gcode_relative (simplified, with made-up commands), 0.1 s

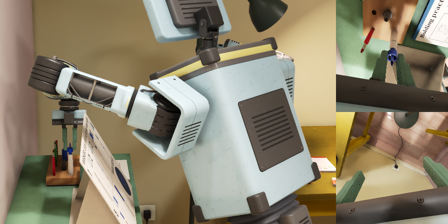R 461 -441 175, -1 0 -100, 0 100 0, 110. L 486 242 130, -19 16 -97, -65 -76 0, 18. Base. Camera -867 1301 762, 63 -72 -29, -75 -66 3

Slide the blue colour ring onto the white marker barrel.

T2 G91 G1 X0.0 Y-0.1 Z-2.0 A0.0 B0.0 C0.0 S0.0
